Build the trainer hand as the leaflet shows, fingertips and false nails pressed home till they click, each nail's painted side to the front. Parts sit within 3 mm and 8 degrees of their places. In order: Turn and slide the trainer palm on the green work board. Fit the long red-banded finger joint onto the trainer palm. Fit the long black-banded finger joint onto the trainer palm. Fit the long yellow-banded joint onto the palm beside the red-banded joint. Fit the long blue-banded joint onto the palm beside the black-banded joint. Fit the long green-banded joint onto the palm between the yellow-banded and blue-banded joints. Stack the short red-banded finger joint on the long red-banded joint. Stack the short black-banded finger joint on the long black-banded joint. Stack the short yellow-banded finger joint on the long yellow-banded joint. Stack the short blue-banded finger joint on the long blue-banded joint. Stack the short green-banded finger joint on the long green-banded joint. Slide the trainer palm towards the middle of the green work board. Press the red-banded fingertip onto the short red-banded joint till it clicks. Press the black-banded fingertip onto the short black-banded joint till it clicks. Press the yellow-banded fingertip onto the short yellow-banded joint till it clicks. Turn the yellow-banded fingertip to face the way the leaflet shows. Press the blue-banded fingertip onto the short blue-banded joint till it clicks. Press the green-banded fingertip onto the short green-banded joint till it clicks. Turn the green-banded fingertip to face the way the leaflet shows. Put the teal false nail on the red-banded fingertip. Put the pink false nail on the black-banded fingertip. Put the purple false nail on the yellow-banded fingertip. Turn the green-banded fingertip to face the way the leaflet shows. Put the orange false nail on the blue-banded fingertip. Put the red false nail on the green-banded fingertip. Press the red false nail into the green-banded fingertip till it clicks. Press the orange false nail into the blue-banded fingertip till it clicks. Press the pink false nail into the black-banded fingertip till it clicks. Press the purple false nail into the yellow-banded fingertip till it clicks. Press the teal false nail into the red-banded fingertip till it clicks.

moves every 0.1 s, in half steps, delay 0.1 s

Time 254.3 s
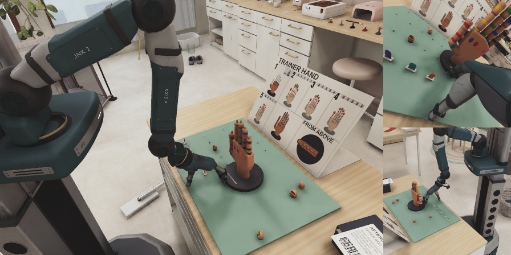C536 R488664400499600504599500512096t515488623i521605624m503606626e472524393

Rm503521493
hold
Rm503521493
hold
Ri500502499
hold
Rm504522493
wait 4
Ri499501499
Ri499499500
Ri499497501
Ri500499501
Ri501501500
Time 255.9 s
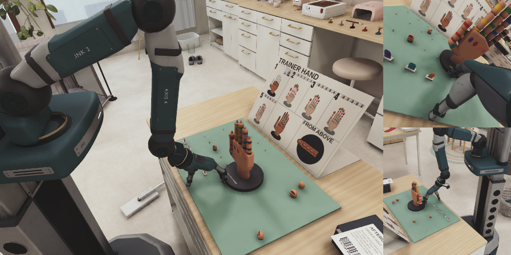C536 R488664400499600504599500512096t515488623i520604624m504606626e472524392

hold
hold
Ri500501500
hold
hold
Rm503522492
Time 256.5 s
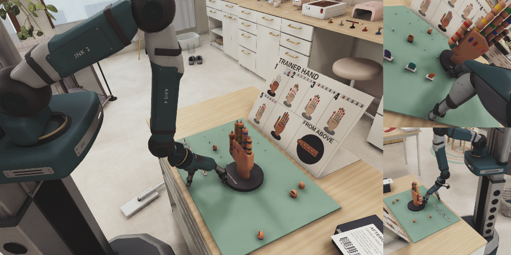C536 R488664400499600504599500512096t515488623i521605625m504606625e472524392

hold
hold
Ri500502499
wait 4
Ri500502499
Rm502522493
hold
Ri500501500
hold
Ri500498500
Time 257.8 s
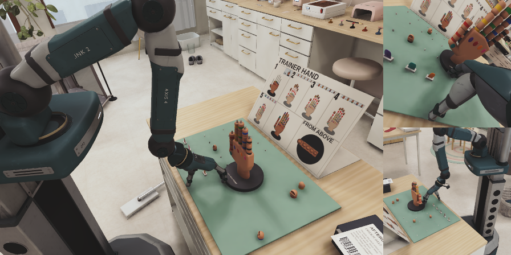C536 R488664400499600504599500512096t515488623i521606624m504606625e472524393

Ri500498500
hold
Ri500501500
Ri500501501
Ri500501500
Ri500501500
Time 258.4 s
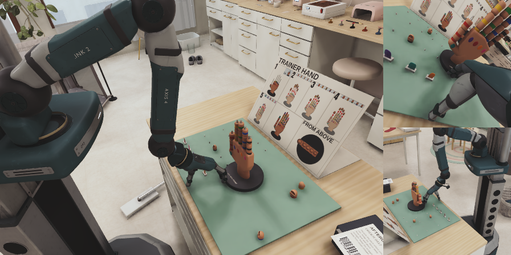C536 R488664400499600504599500512096t515488623i521605624m504606625e472524393

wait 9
Ri500501499
hold
Ri500501500m503521493
hold
Ri500500501
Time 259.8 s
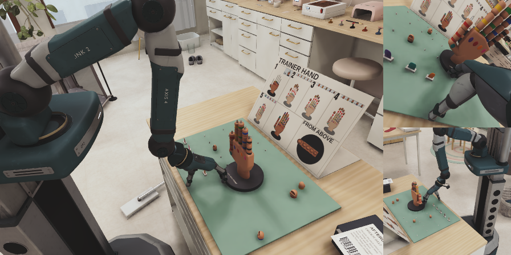C536 R488664400499600504599500512096t515488623i521605624m504606625e472524393

hold
Ri500501500
hold
hold
hold
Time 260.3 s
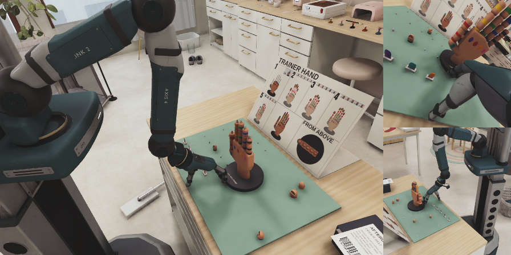C536 R488664400499600504599500512096t515488623i521605625m504606625e472524393

R501492508500498502500
R490482503499498506500
R495464492495498510500
R510444479493500515500m501513495
R529438459491502515500m499498500
R545436444489502513500m498484505
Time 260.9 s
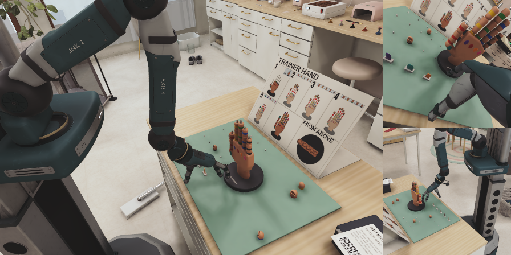C536 R488655397491600501599508511096t515488623i521604625m507626619e466511388

R556444435489500509500m498482505
R562450432488500505500m498487504
R558458435490498503500m499494502
R549466443490498503500
R529480465494498503500
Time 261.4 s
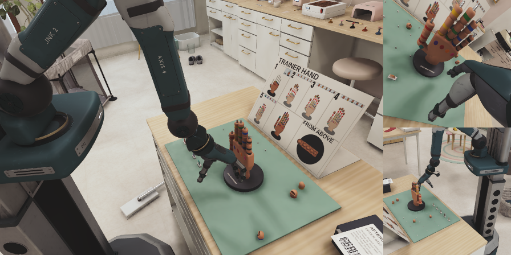C536 R502642381486599492598515511096t515488623i521604625m504607625e459500378

R513492485
hold
hold
hold
hold
Rm500499500
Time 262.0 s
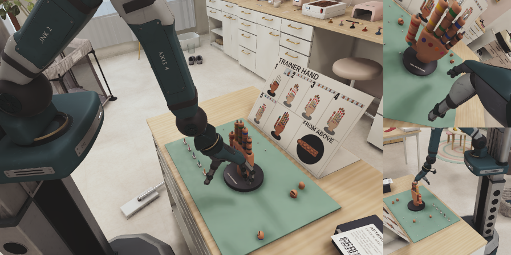C536 R504641377485598490598516511096t515488623i521604625m504606625e459500377

Ri498501499m500485500
Ri496501499m500453485
Ri495502499m501444465
Rm502456453
Rm502480463
Rm501494481
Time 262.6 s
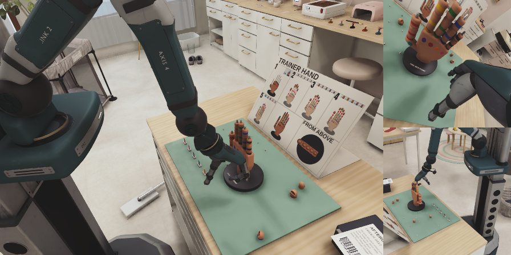C536 R504641377485598490598516511073t515488623i516605624m505546586e459500377

hold
Rm500500498
R508502501498496498500t500516502i499488502
R522504502495490494500
R538506503491482491500t500514501i500488501
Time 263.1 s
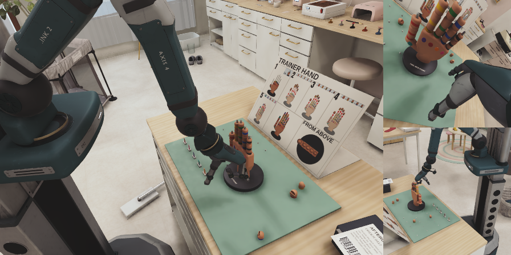C536 R505641378486598489598515513061t515495625i515599625m506544575e459501377

R555510505487476487500t500509500i500489500
R563512506484472483500t500509500i500489500
R567514508482470481500t500511500i500489500
R569514508480470482500t500510500i500489500
R569514508480472482500t500508500i500489500
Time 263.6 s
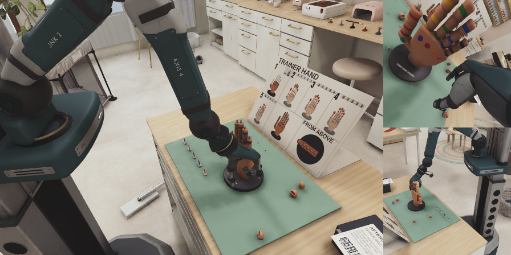C536 R521644378503597475594506534035t515512625i515582626m506544575e465508379

R569512508480472482500t500508500i500488500
R569514508478472482500t500508500i500494500
R569514508478474480500t500501499
R569516506478474480500t500504499i500494499m500500499
R567514506478476480500t500504500i500497500
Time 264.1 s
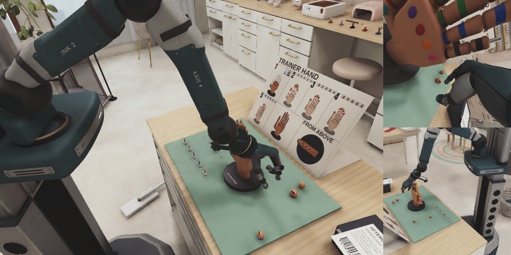C536 R540647380526588460583500555021t515522625i515571626m506544575e471519381

R563514506478478482500t500505499i500495499
R551518506483482485500t501508499i501493499m500500498
R532528503489488491500t500501500i500501500m500500501
R516528503493494495500i500502500
R506516501
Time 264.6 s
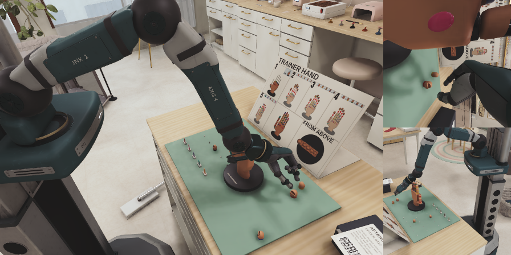C536 R554652380543577453574500567011t515528624i516565625m506543573e475530382

hold
hold
hold
R500522502
R500542504
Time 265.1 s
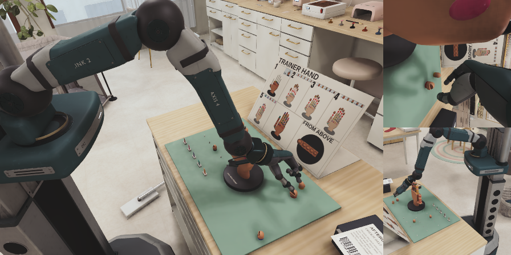C536 R554655380543577453573500568014t515526624i516567625m506543575e476532382

R498552502
R500544502500500498500
R498528500
hold
hold
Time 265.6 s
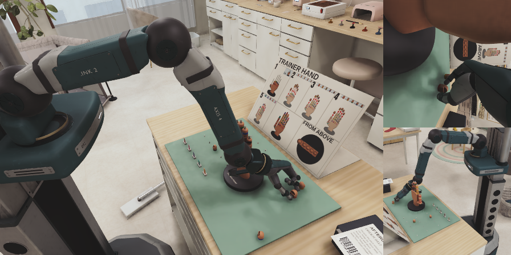C536 R554664381544577453573500568014t515526624i516567625m506543575e478540382

hold
Rt500505500i499497500
hold
Rt500505500i500497500
Rt500504500i500496500
Rt500504500
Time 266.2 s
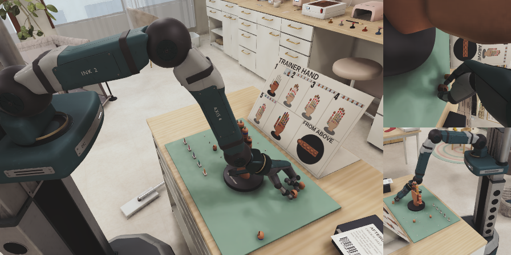C536 R554664381544577453573500568008t515531624i515565625m506543574e478540382

Rt500504500i500496500
Rt500503499i500498499m500500499
Rt500506498i501494498m500500497
Rt501510497i502491497
Rm500500497
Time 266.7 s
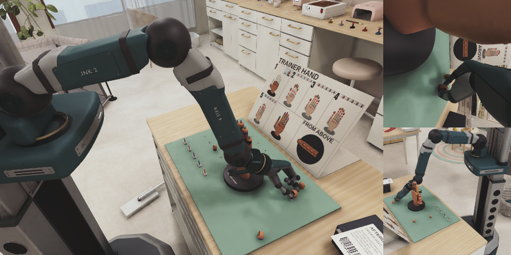C536 R554664381544577453573500568005t515533624i515563625m506544572e478540382

R500488500t501510497i501491498m500500497
R500468500m500500497
R500440500m500500497
R500412502i501490497m500500497
R495396507500498500500
